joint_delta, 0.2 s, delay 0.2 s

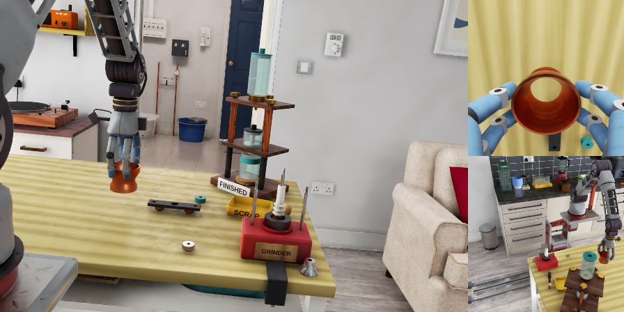R joints 6 39 102 -1 39 -6, 793 -65 115, 1 -1 -100, 100 1 1, 67, tips 19 -41 147, 18 42 147, -18 42 147, -18 -41 147. Torso joints 507. Base. Camera -230 -342 454, 96 0 -26, 3 -100 10

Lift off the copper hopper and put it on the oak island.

R481550491502458517485t500511499i500484498m500485498r500516498 B500500500
